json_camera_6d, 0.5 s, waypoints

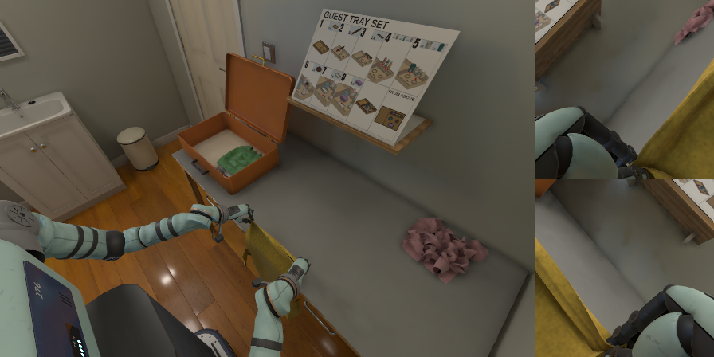R 110 287 774, 31 41 86, 55 -81 20, 0, tips 13 30 103, 18 39 105, 4 37 104. L -65 151 923, 39 48 79, -76 65 -1, 0, tips 15 -30 104, 18 -43 106, 4 -39 104. Base. Camera 836, -7 -69 -72
{"right": {"position": [0.110, 0.287, 0.774], "rotation": [-0.776, -0.413, 0.477, 0.552, -0.811, 0.195], "gripper": 0.000, "thumb": [0.013, 0.030, 0.103], "index": [0.018, 0.039, 0.105], "middle": [0.004, 0.037, 0.104]}, "left": {"position": [-0.065, 0.151, 0.923], "rotation": [0.516, 0.593, -0.618, -0.761, 0.648, -0.014], "gripper": 0.000, "thumb": [0.015, -0.030, 0.104], "index": [0.018, -0.043, 0.106], "middle": [0.004, -0.039, 0.104]}, "base": [0.000, 0.000, 0.000]}

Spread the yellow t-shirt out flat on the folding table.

{"right": {"position": [0.155, 0.281, 0.820], "rotation": [-0.776, -0.413, 0.477, 0.565, -0.792, 0.233], "gripper": 0.000, "thumb": [0.018, 0.066, 0.082], "index": [0.013, 0.013, 0.087], "middle": [0.005, 0.025, 0.096]}, "left": {"position": [-0.021, 0.143, 0.969], "rotation": [0.519, 0.593, -0.615, -0.777, 0.627, -0.051], "gripper": 0.000, "thumb": [0.019, -0.068, 0.081], "index": [0.014, -0.014, 0.088], "middle": [0.005, -0.028, 0.097]}, "base": [0.000, 0.000, 0.000]}
